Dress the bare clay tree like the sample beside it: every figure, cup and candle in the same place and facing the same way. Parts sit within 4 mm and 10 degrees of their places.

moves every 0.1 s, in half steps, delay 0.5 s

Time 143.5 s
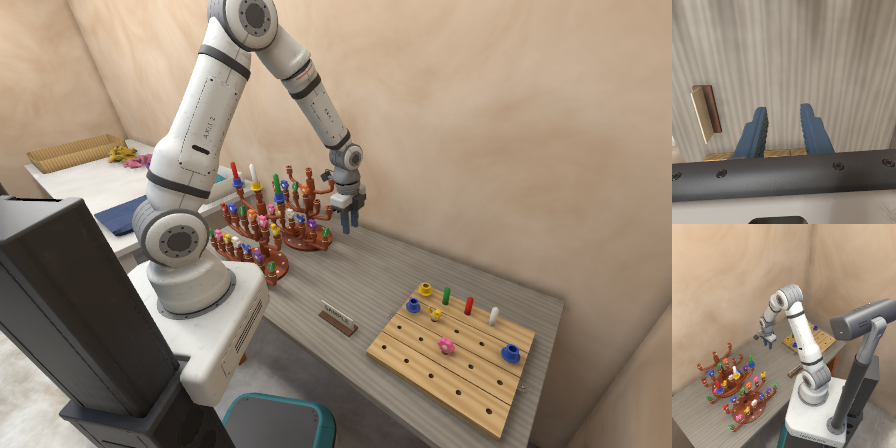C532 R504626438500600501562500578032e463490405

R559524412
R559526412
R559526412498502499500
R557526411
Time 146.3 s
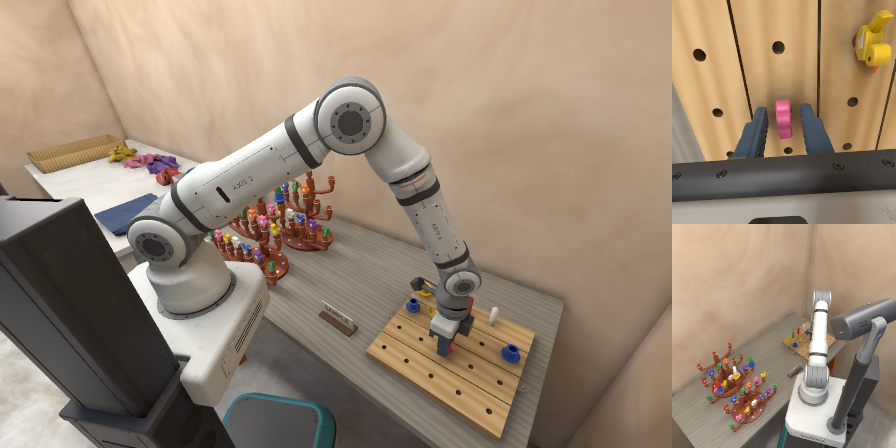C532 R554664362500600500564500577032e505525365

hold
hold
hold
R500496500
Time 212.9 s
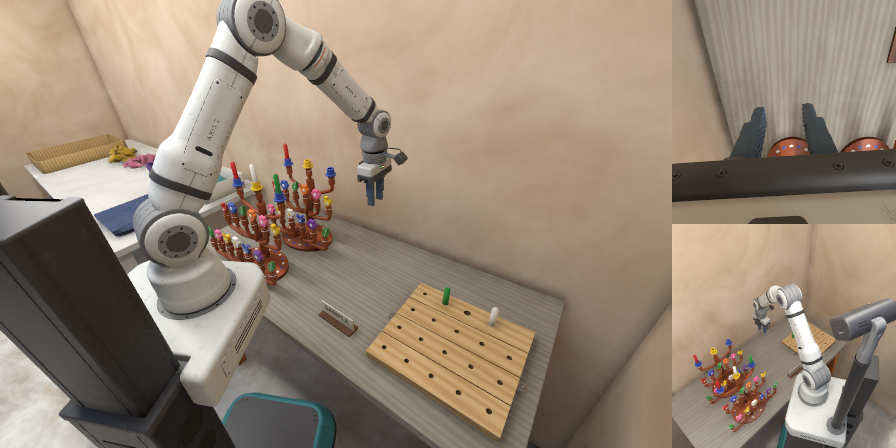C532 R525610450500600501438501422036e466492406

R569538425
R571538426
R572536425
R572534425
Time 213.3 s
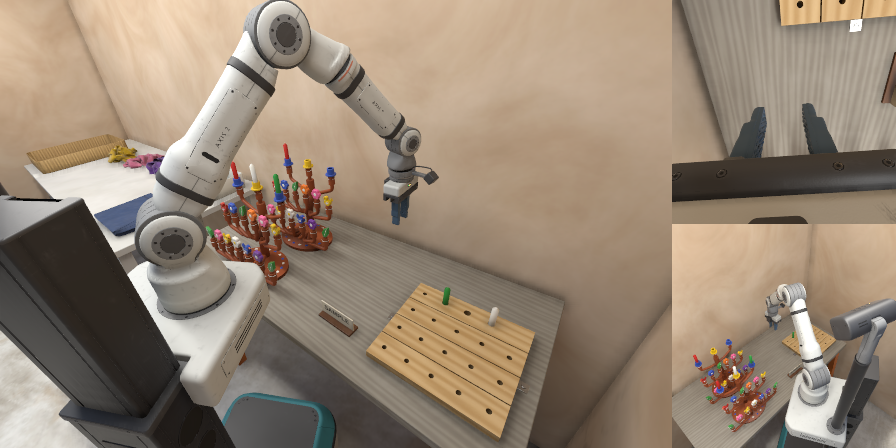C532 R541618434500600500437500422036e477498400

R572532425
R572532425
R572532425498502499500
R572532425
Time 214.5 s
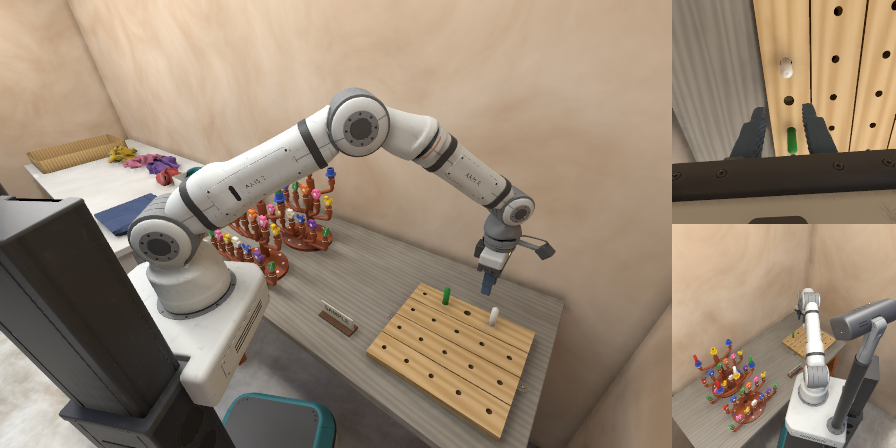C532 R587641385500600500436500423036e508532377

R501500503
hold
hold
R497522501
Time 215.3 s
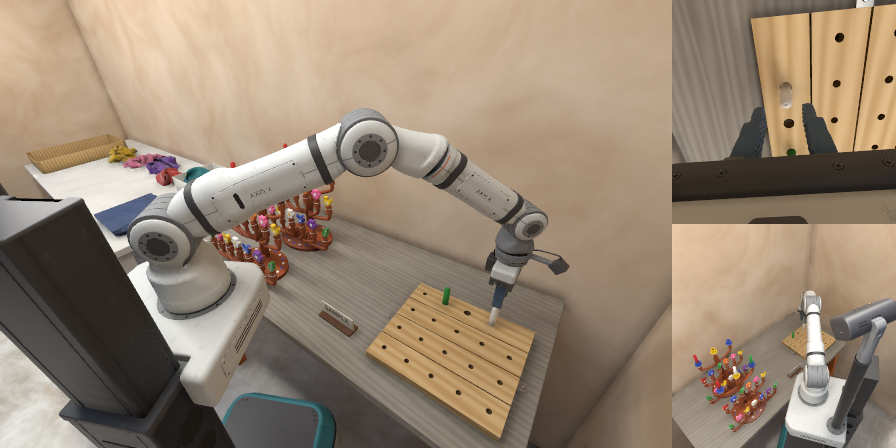C532 R591646381500600500436500423036e511538376

R500538500
R500520500500500500500
hold
hold
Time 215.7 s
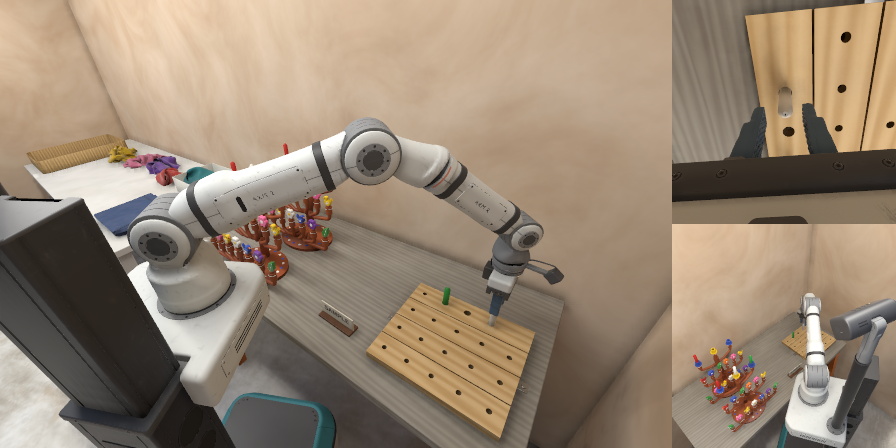C532 R590655382500600500436500423036e512544376

R500498500500500500464
hold
hold
hold
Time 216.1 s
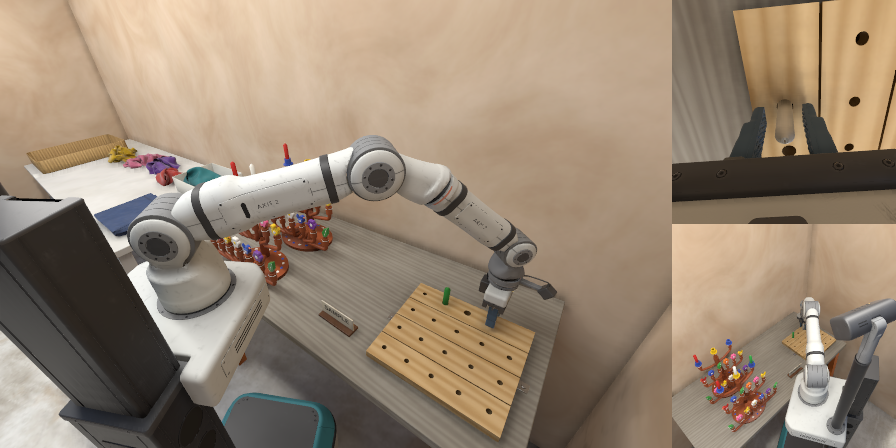C532 R590664382500600500436500423036e514550376

hold
R500500500
R500496500
R500474500
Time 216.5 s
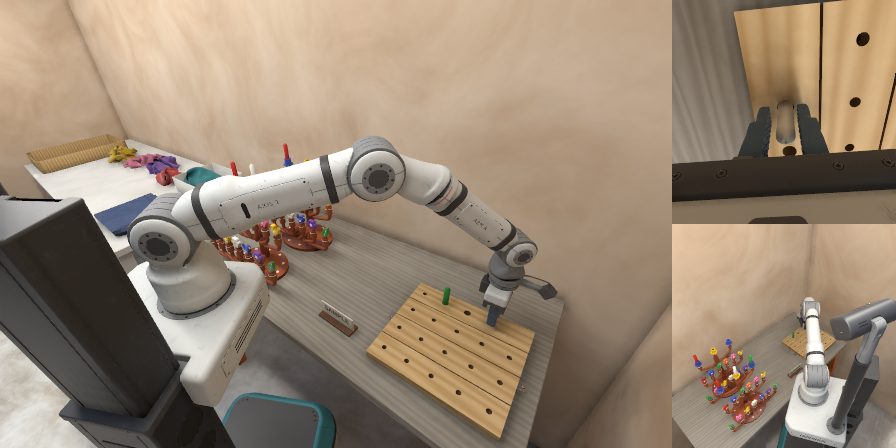C532 R590664382500600500436500423021e514550376

R498450503
R485436516
R470436533
R453440551
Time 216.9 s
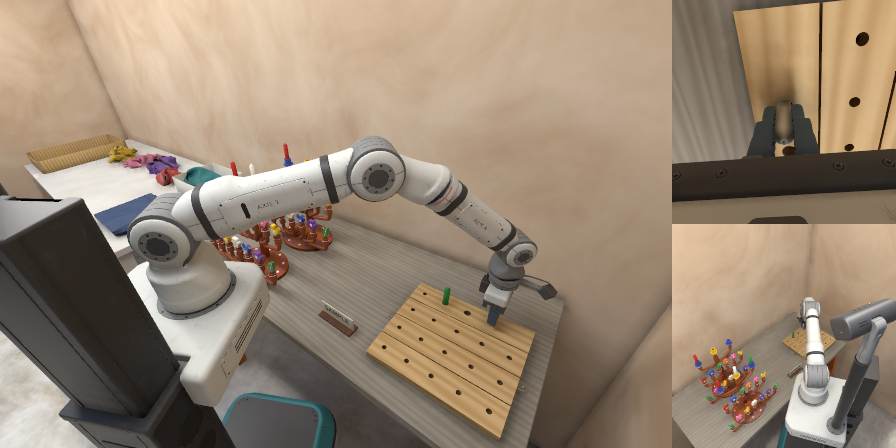C532 R590664381500600500436500423015e514550376

R439444566
R431450570
R430454572
R430454572
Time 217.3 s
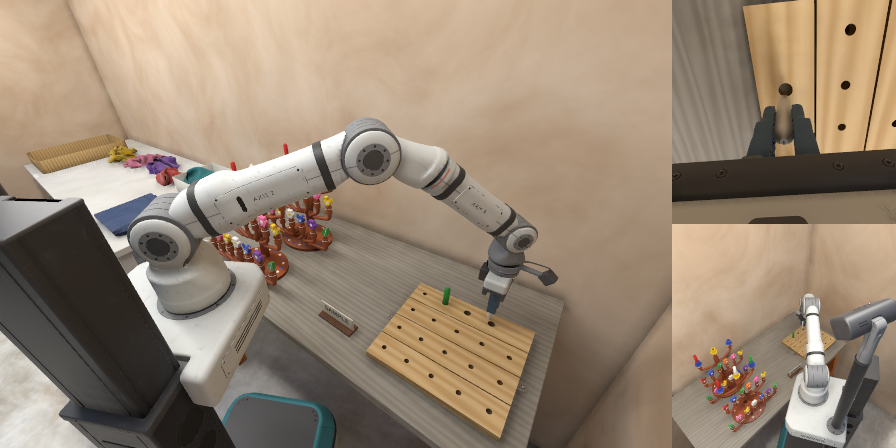C532 R588653384500600500436500423015e512542377

R430454572502498501500
R429454571
R428454568
R430454569
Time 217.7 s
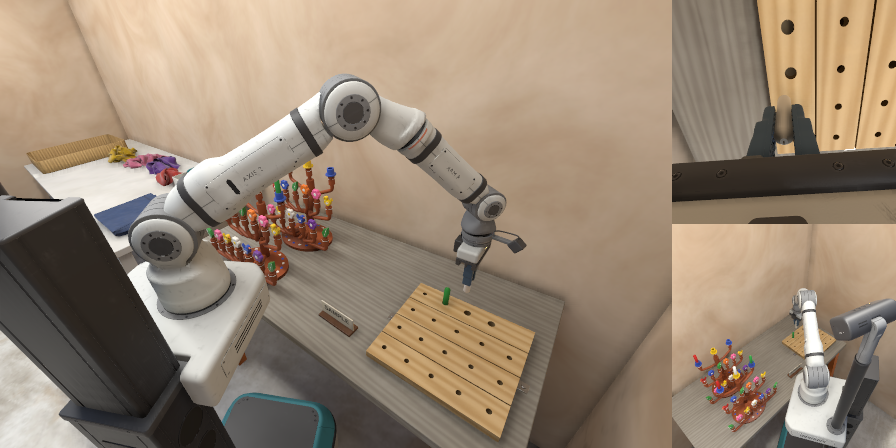C532 R575641398501600500436500423015e504525384

R429456571
R427456570
R427458570
R428460572
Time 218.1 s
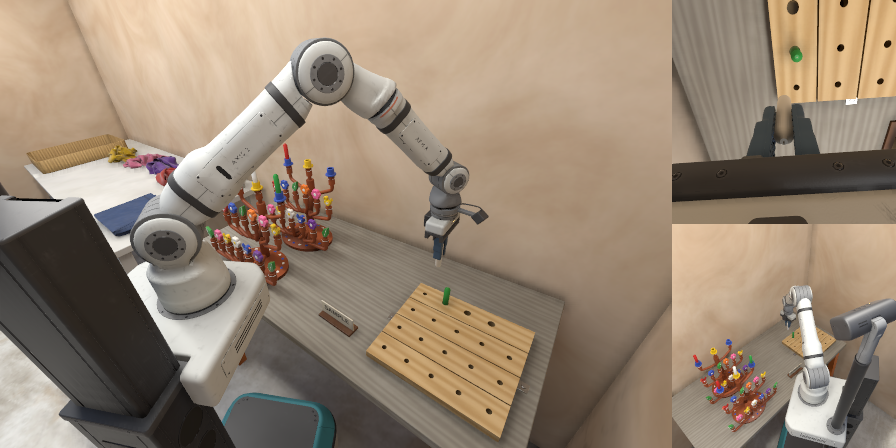C532 R559631413501600500437501423015e494511391

R429460574501498503500
R429458574
R429458571
R430458572
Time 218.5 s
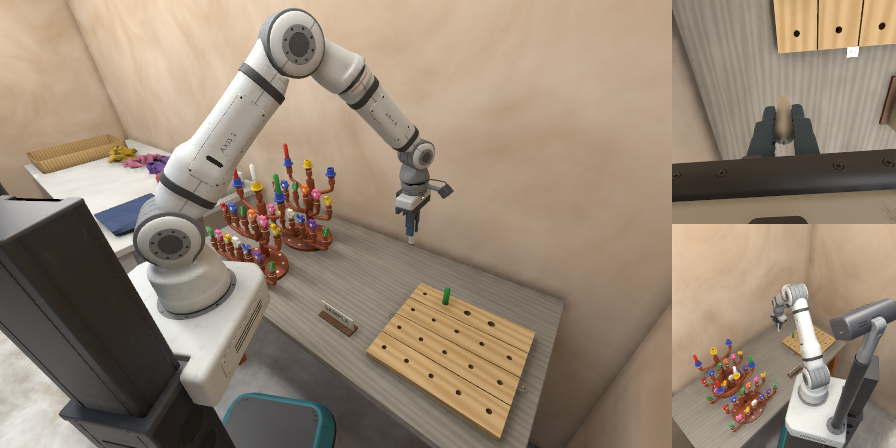C532 R544621429501600500437500423015e482501398

R429460574
R429460574
R430458572
R429458571
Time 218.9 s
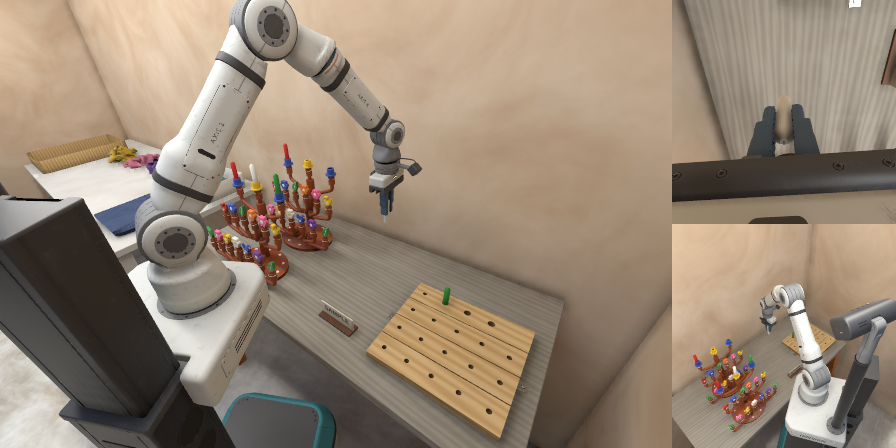C532 R528612445500600500437500422015e470494404

R428460572
R429460574502498501500
R429462574
R431462575
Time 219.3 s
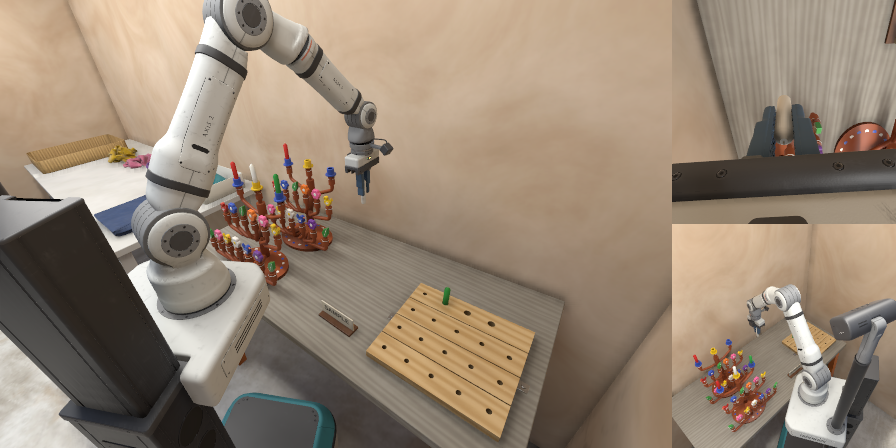C532 R512603461500600500437500422015e459489408

R433460576
R436458578
R438458579
R441458581
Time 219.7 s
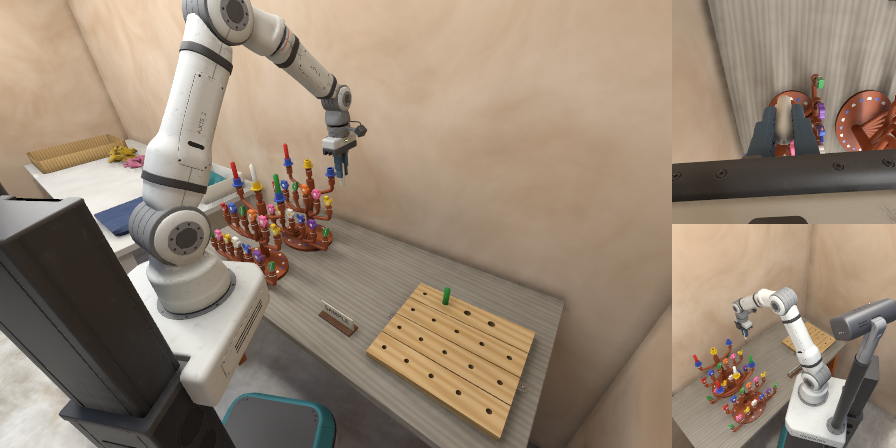C532 R497595477500600500438500422015e450487412

R443460582
R447468580
R452478571
R467494548
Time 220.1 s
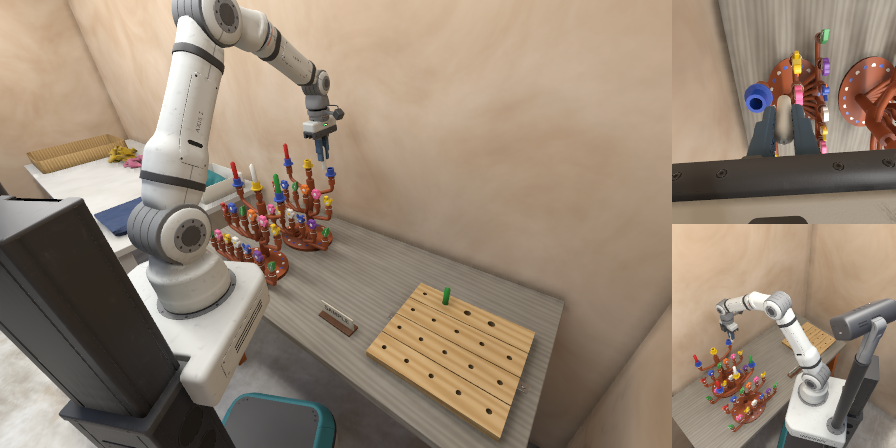C532 R482586493500600500438500421015e443487417

R484508525
R495508508
R499502502
R500500500
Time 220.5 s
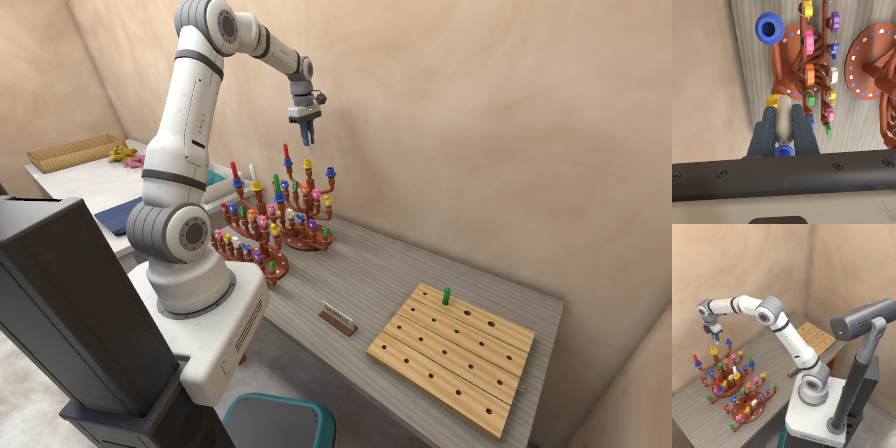C532 R469578511500600500438500421015e438491426

hold
R500502500
R502514501
R503526502500498500500
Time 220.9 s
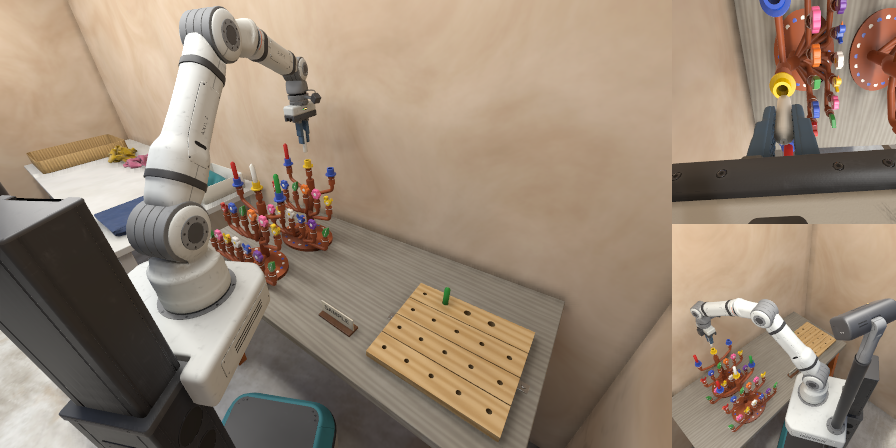C532 R466579516500600500438500421015e437494430

R504532500
R503530499
R499526497
R500526500
R500528500
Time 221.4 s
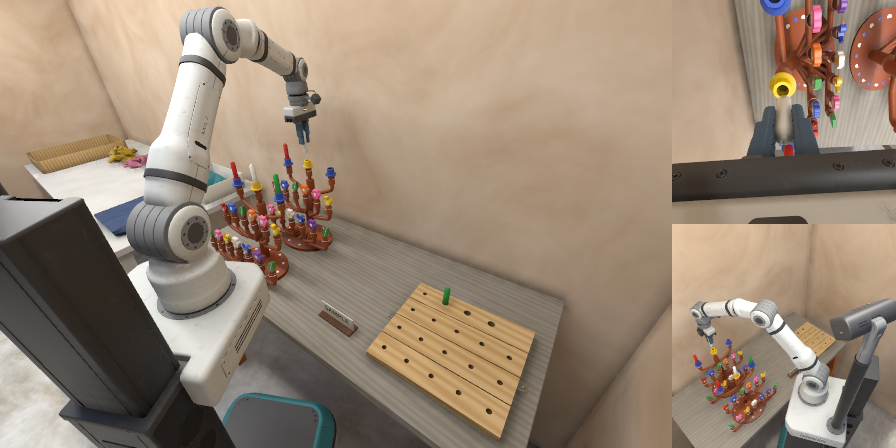C532 R466580516500600500438500421015e437495431

R500528500
R500518500
hold
hold
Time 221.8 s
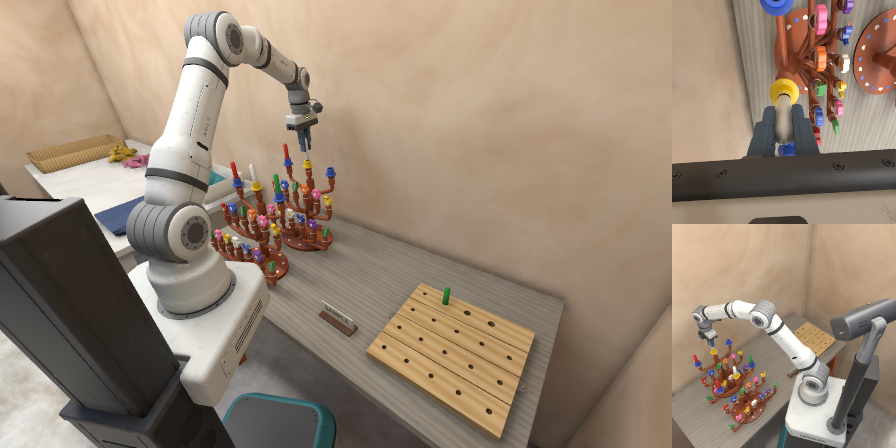C532 R467587516500600500439500421015e438496432

R500502500500500500516
hold
hold
hold
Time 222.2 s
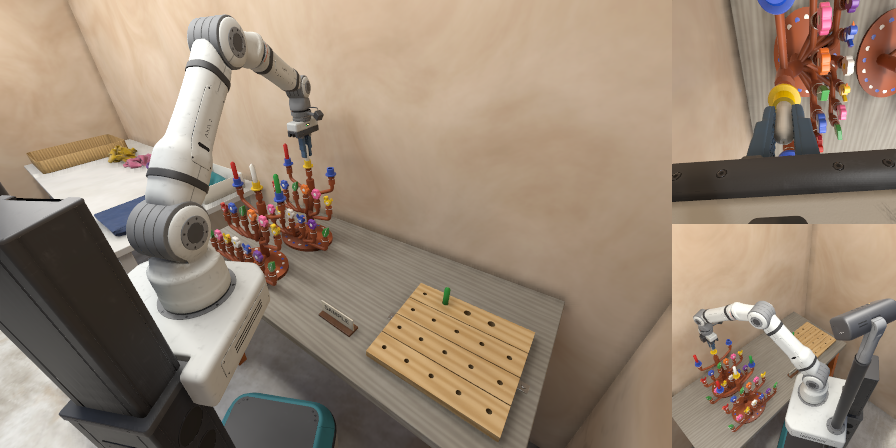C532 R467592516500600500439500421015e439498434

hold
hold
R500486500
R500468500
R498450499
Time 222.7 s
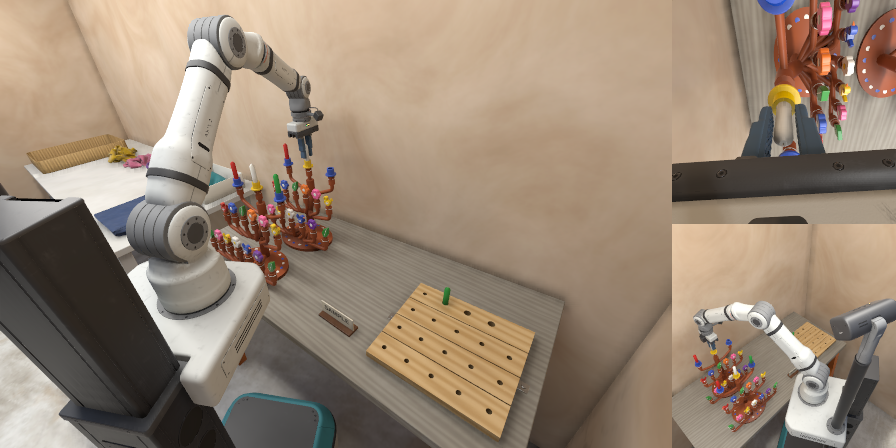C532 R467592517500600500439500421026e439498434

R499438497
R504444493
R516462482
R531490466
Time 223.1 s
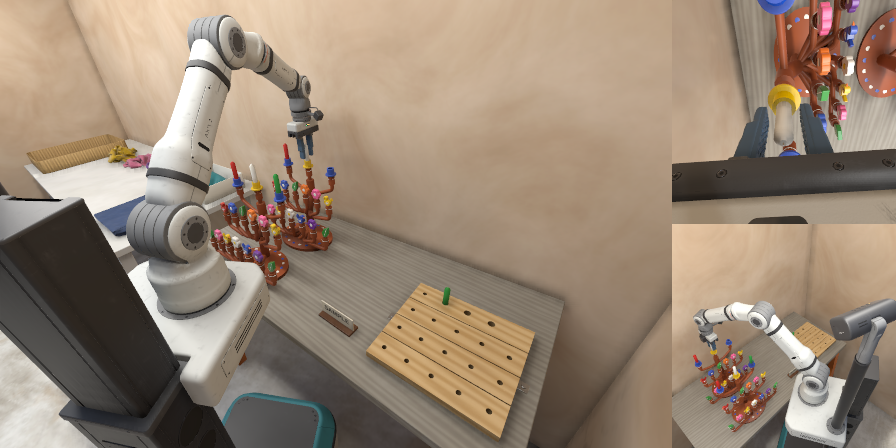C532 R467591517500600500439500421031e439498434

R546516446
R555536433498500499505
R560544429
R562548428500502500500
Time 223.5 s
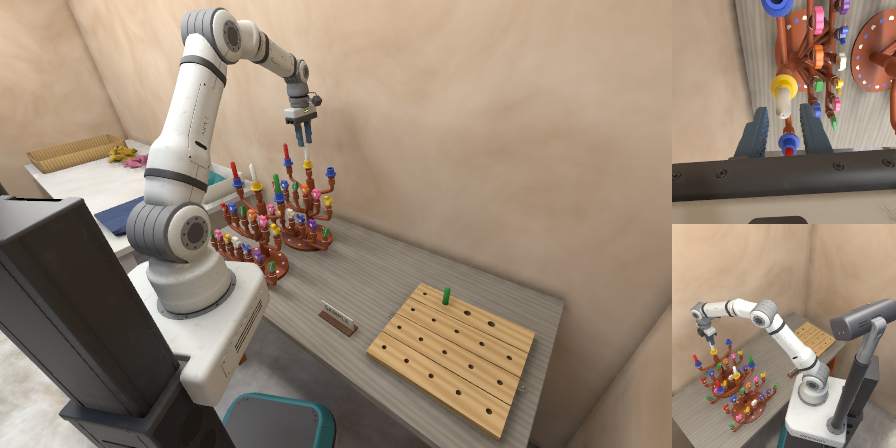C532 R467580516500600500439500421031e438495430

R563546427
R565542425
R565540425
R565540425
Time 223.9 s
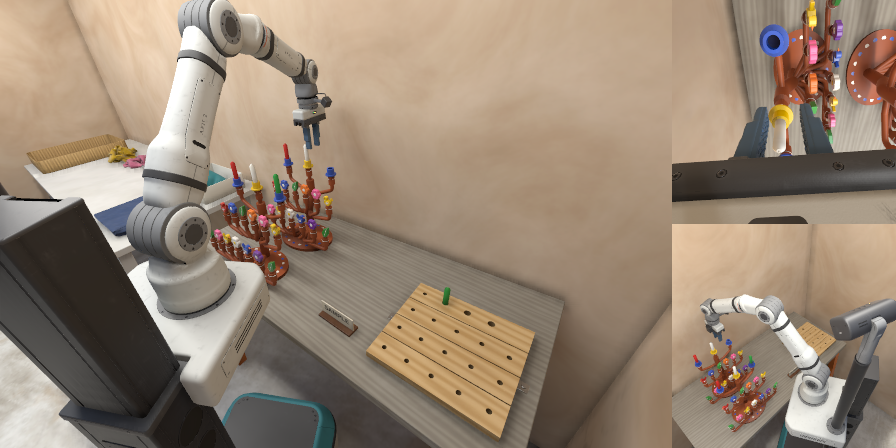C532 R476582505500600500439500421031e441491424

R565540425
R565542425
R563544427
R563544427498502499500
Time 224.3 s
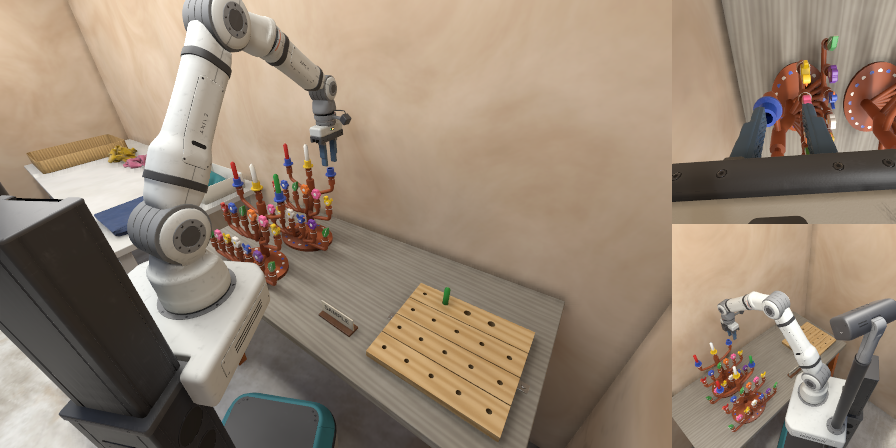C532 R490592489500600500438500421036e447489418

R565542428
R565542425
R565542425
R565540428
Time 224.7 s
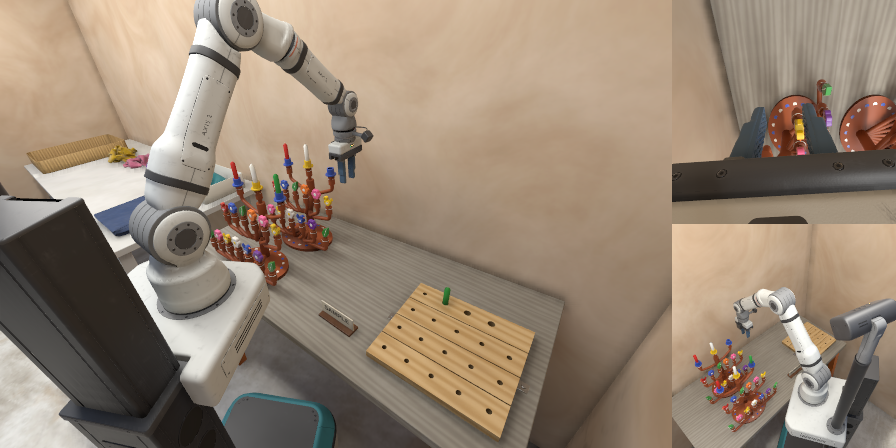C532 R504601473500600501438500421036e454490413

R563542427
R565542425
R565544425
R563544427
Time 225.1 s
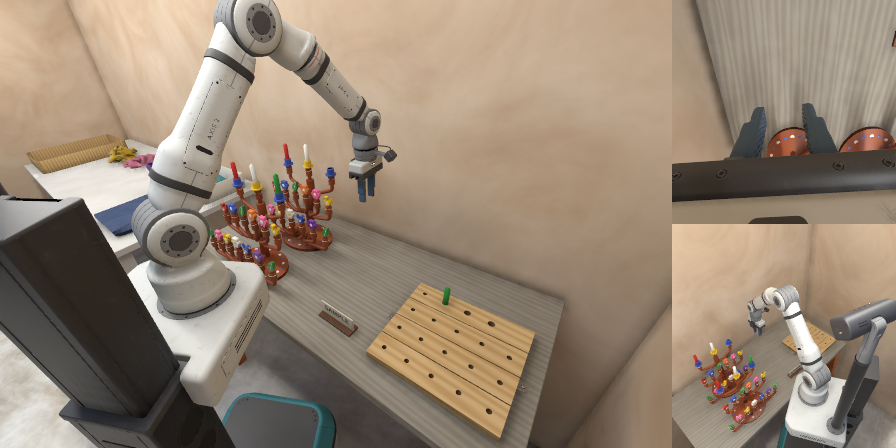C532 R519611457500600500437500422036e464492409

R563544427498502499500
R565542428
R566542426
R565540425
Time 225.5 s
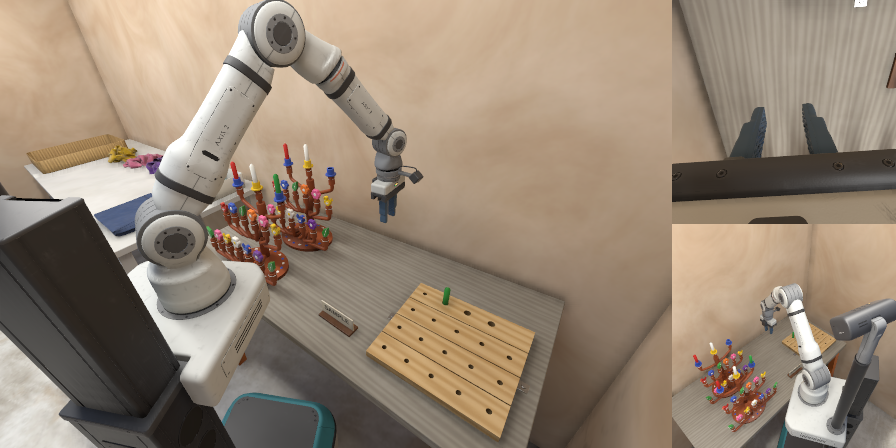C532 R533620441500600500437500422036e474497404

R565538425
R561538430
R555542436
R540540452
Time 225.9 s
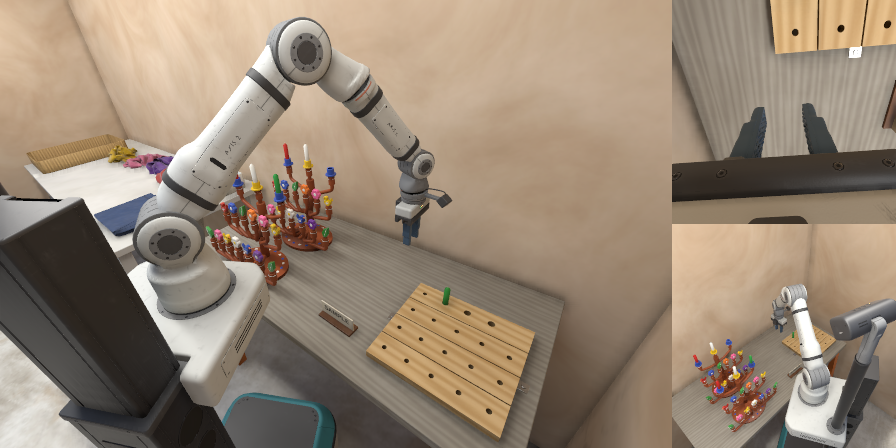C532 R547630425500600500437500422036e486505398

R521532475
R508520491
R503508499
R500502500
